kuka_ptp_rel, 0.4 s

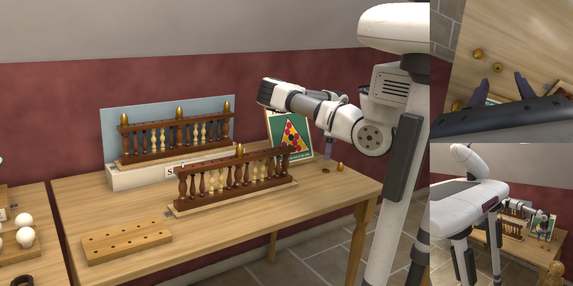R joints -3 95 100 103 87 79 54, 579 -367 83, 0 1 -100, -45 89 1, 54. Torso joints 629. Base. Camera -121 853 635, 70 -61 -36, -65 -76 3

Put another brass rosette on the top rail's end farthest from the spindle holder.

PTP_REL {A1 1.35, A2 -2.78, A3 2.90, A4 -1.74, A5 2.63, A6 -2.44, A7 -0.81}
